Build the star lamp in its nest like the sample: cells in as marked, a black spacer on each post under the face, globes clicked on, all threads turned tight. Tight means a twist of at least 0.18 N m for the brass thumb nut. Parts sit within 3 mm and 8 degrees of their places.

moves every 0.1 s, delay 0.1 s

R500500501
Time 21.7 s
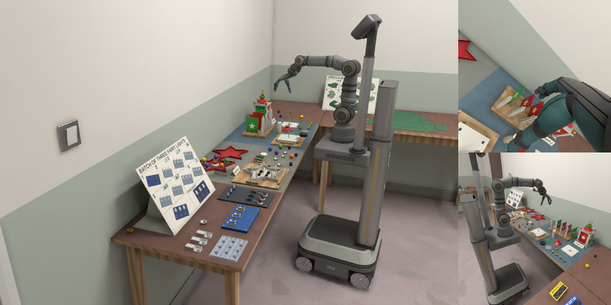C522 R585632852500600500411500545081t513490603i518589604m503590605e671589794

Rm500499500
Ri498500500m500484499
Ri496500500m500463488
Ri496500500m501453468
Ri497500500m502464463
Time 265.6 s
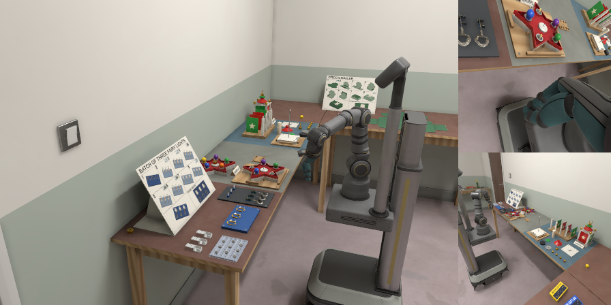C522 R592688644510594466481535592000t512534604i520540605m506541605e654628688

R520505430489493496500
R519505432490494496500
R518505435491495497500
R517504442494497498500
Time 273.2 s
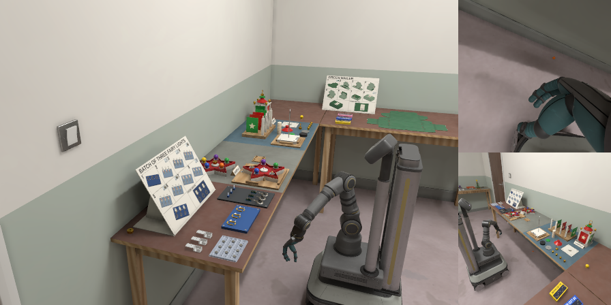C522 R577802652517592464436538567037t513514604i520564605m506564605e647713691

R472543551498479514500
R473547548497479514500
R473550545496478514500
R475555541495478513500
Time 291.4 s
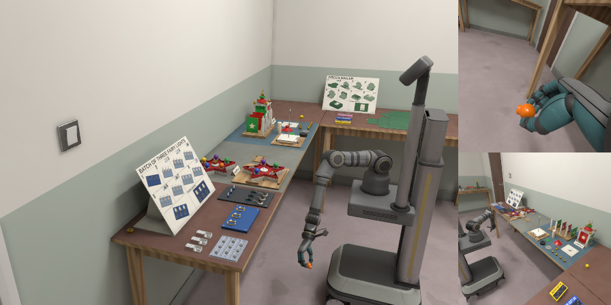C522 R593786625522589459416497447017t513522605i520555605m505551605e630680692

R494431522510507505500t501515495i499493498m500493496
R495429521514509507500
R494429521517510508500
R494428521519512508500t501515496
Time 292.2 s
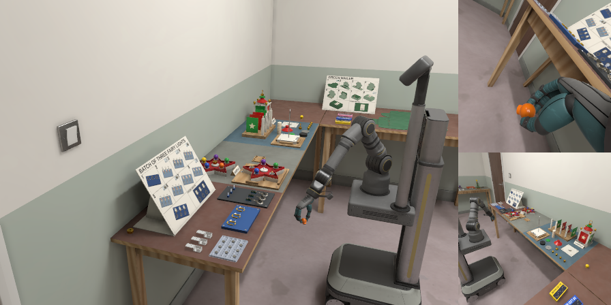C522 R588735642500600492406497466017t513523604i520555605m505551604e663638687

R491428521524515506500
R489431523524514505500
R487434527524514504500
R481440534524514502500
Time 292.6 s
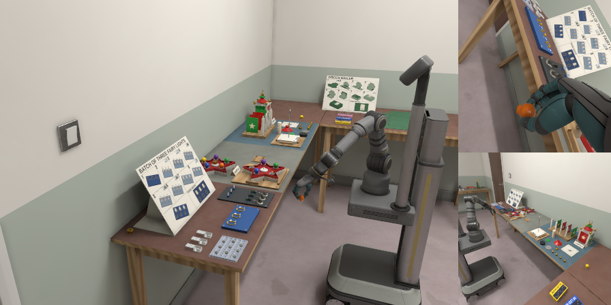C522 R584709650493597522401497483017t513523604i520555605m505551604e673633688

R475449542523514501500
R468463550522513501500
R464477555520511500500
R462492557518510499500
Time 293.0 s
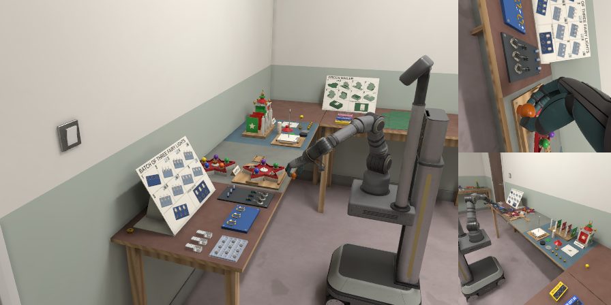C522 R576689666498587550400497500017t513523604i520555605m505551604e669635686

R462502556515509499500
R466508549511506500500
R471510542507503500500
R478509533
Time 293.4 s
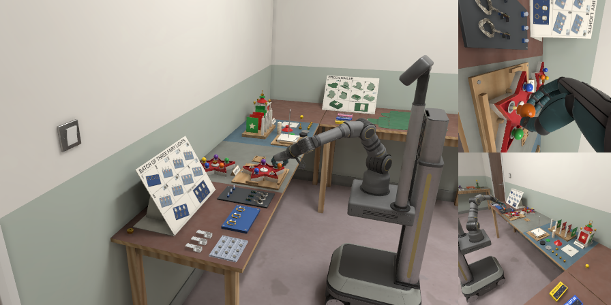C522 R562688687506575566401497511017t513523604i520555605m505551604e658642683

R484506525t500510498i499495499m500495498
R491503515500500501500
hold
Rt500511497
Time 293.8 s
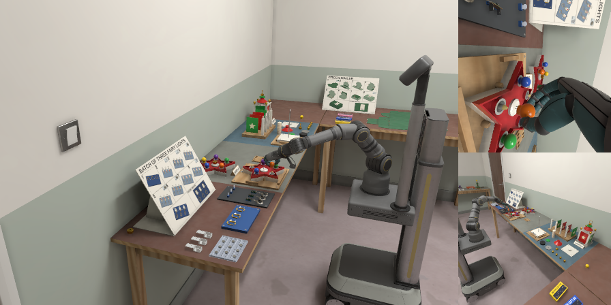C522 R555690697506573568401497512017t513523605i520555605m505551604e653645685

hold
hold
R501503500499500501500
R503507500497500501500
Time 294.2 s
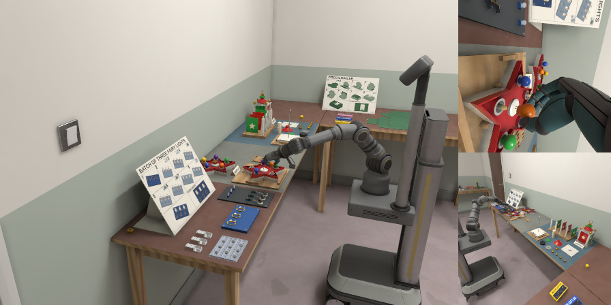C522 R555691697506573568401496512017t513523605i520555605m505551604e653645685

R503510500496500502500
R503510500496500502500
R502507501
hold
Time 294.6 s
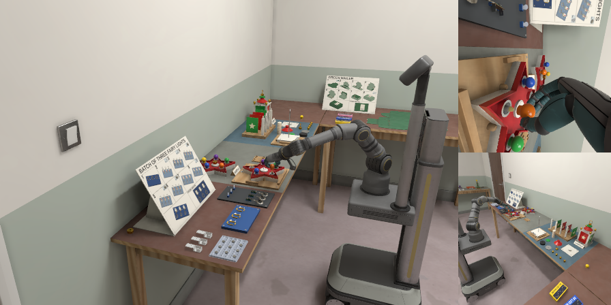C522 R555694696504576565401495512017t513523604i520555605m505551604e654644685

hold
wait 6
R500500501
R500502501
R500504501
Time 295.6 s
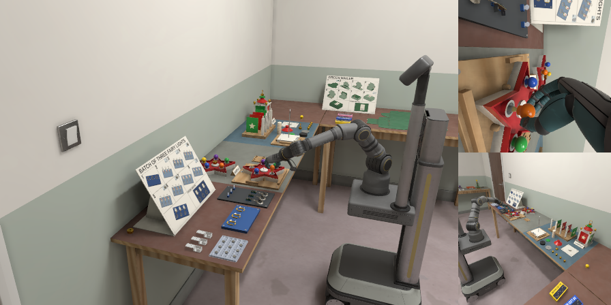C522 R556695696504576565401495512017t513523604i520555605m505551604e655644685

R501505502
R501505502
R500505501
R500505500
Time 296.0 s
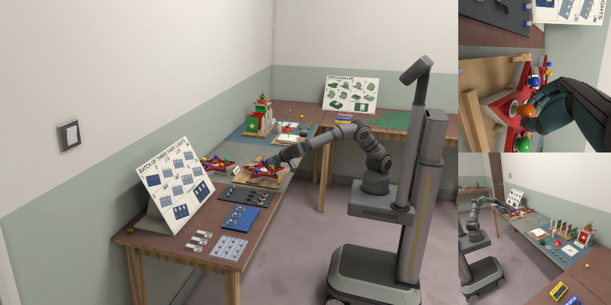C522 R556697697504576565401495513017t513523604i520555605m505551604e655644685

R500505500
R500504501
hold
hold
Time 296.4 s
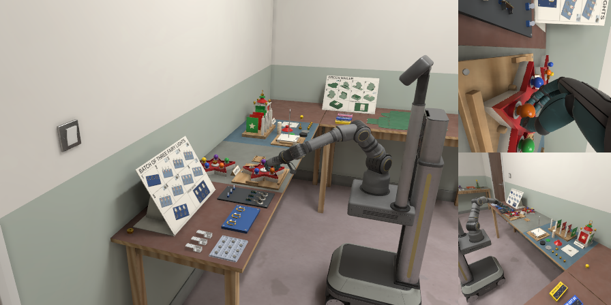C522 R556699696504576565401495512017t513523604i520555605m505551605e654644684

hold
Rt501508498i499496499m500497499
Rt500503500i500499500m500499500
Rt500499500i500501500m500501500
Rt500499500i500501500
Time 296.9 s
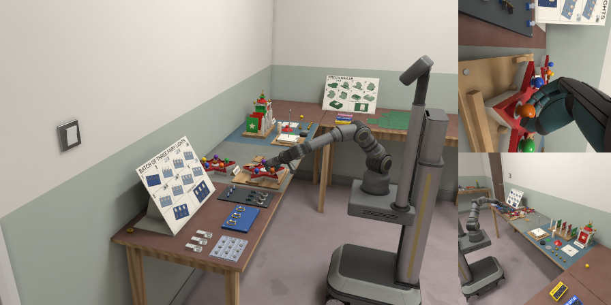C522 R556699697504576565401495512018t513522605i519555605m505551605e654644684

Rt500498500i500502500m500502500
Rt500498500i500503500m500502500
Rt500495500i500506500m500508500
Rm500509500
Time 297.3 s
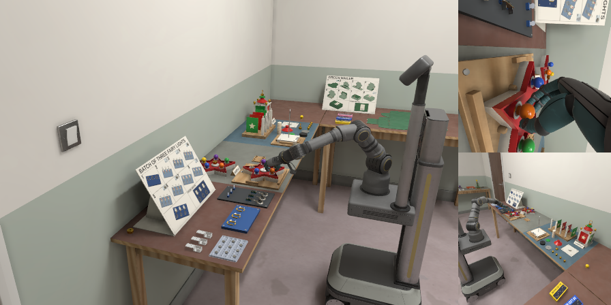C522 R556699697504576565401495512023t512520605i520557605m505553605e654644684

hold
hold
hold
hold
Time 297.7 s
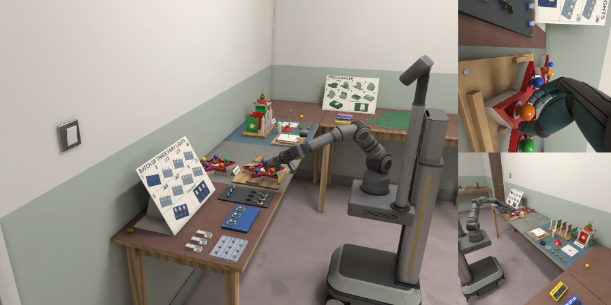C522 R556699697504576565401495512034t512516605i520562605m505562605e654644684

R500499501499500500500
R500498502492500501500
R500497503485500501500
R501497504480500501500
R501497503479499502500
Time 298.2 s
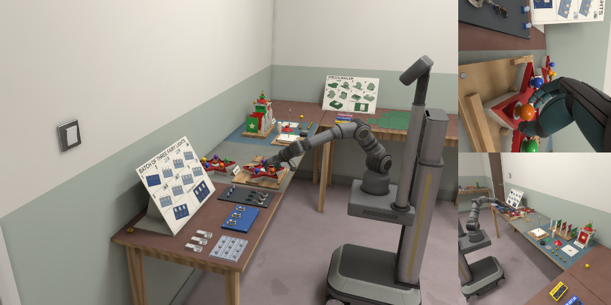C522 R556699697504584555401496513034t512516605i520562605m505562605e655643687

R500497504478499502500
R500497504478499502500
R500498504478499501500
R500498504479499501500
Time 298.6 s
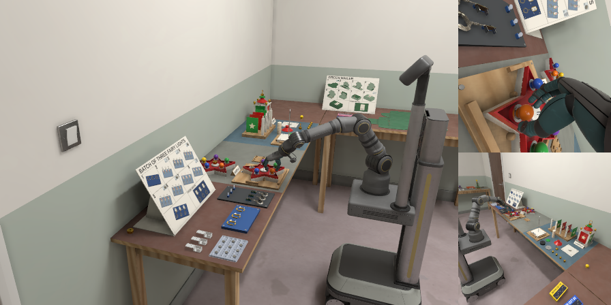C522 R556698697501596529401497513034t512516605i520562605m505562605e657639694

R500498505479500501500
R500499504480500501500
R500498503486500501500
hold
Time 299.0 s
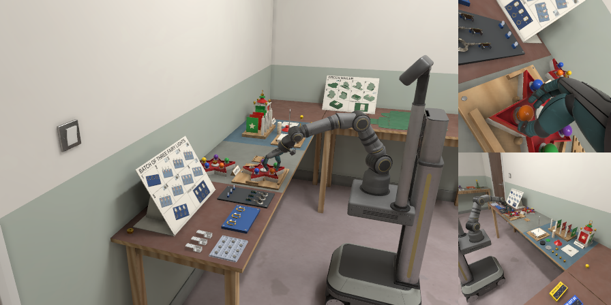C522 R555698697500600503401500513034t512516605i520562605m505562605e659637701

hold
Rt500504500i500498500m500498500
Rt500507500i500496500m500495500
Ri500496500
Rt500506500i500496500m500495500
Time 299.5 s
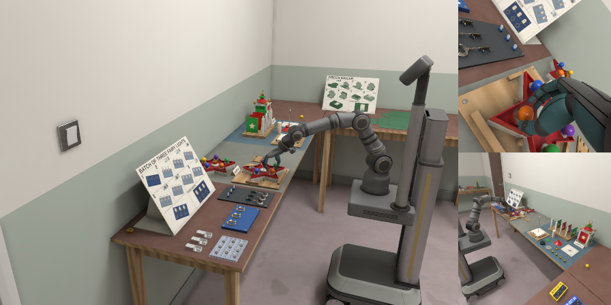C522 R555698697500600500401500513029t512519605i520561605m505560605e659637702

Rt500505500i500496500m500495500
Rt500500499i500496500m500495500
Ri500496500m500495500
Ri500496500m500498500
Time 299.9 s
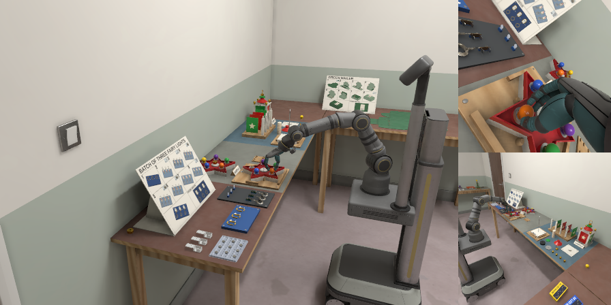C522 R556698697500600500401500513019t513523605i520556605m505554605e659637702

Ri500495500m500501500
Rt501504499i500499499m500498499
Rt501510498i499497498m500495498
Rt502517496i499494498m500492497
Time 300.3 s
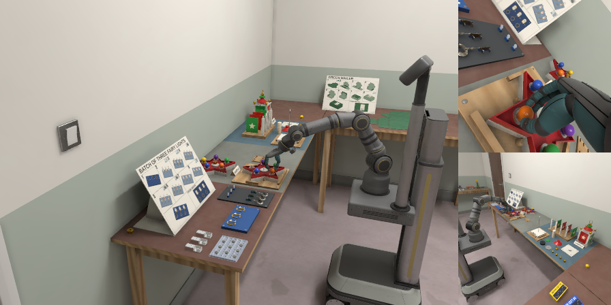C522 R555698697500600500401500513018t512522604i520553605m505553605e659637702

Rt501514496
Rt501510498i499495499m500494498
hold
hold
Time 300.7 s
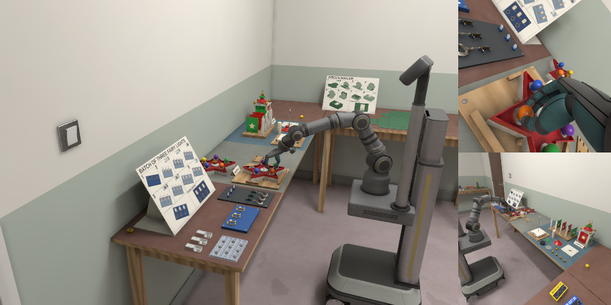C522 R556698697500600500401500513015t513525604i520553605m506552605e659637702

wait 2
R501502500
hold
Rt501511497i500494498
Rt501512496m499493497
Rt501514495i499493497m499492496
Rt501515495i499493498m499491496
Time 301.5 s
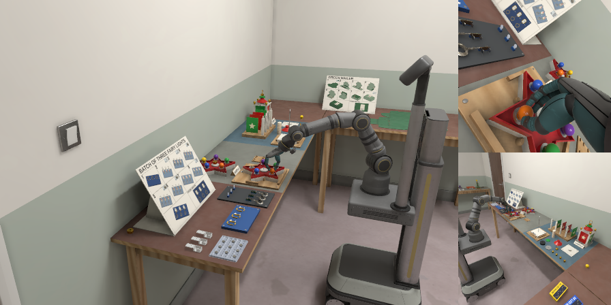C522 R556698697500600500401500513015t512525604i520553605m505552605e659636702

R500503500t503523491i498489496m499487494
R500505500t504528488i498486495m499485492
R500507501t504529487i498485495m500484492
R500509501i498485494
R500511500
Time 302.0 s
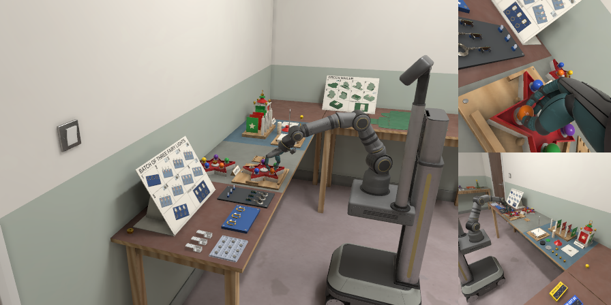C522 R556698697499600500401499513013t512526603i520552605m504551605e659636702

R500513499m498483491
R500515499t505529487i497486495m497484492
R501517499
R501517499
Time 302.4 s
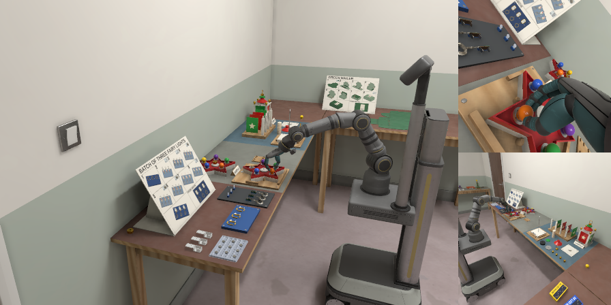C522 R555698697498600501401498513013t510526603i521551604m508553605e659636702

hold
R500517500
hold
hold
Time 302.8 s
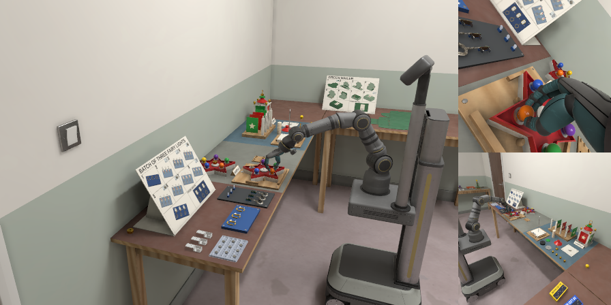C522 R556698697498600500401498513013t509526603i521551604m507553605e659636702

R500508500
R501501500t506522491i497490496m498487494
R500500500t502508498i499497499m499495498
R500500501t500499500i500501500m500500499
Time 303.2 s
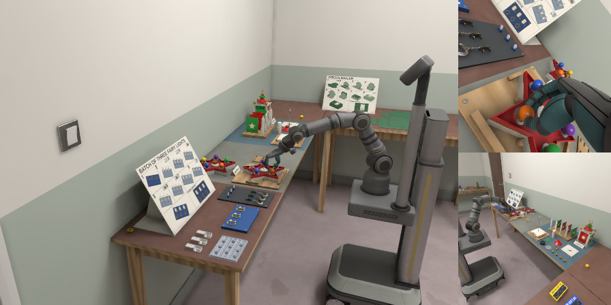C522 R556698697499600500401499513013t509526603i521551605m507553605e659637702

Rt500498500i500501500m500501500
Rt500498500i500502500m500502500
Rt500498500i500502500m500503500
Rt501495500i500506500m500506500
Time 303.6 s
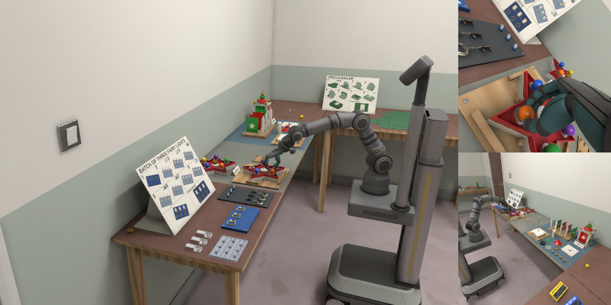C522 R556698697500600500401500513017t508524603i521553605m507554605e659637702

Rt503492501i500509500m499507500
Rt503494501i499507500
Rt503497501i499503500
R501497501t502498500i499502500m499502500
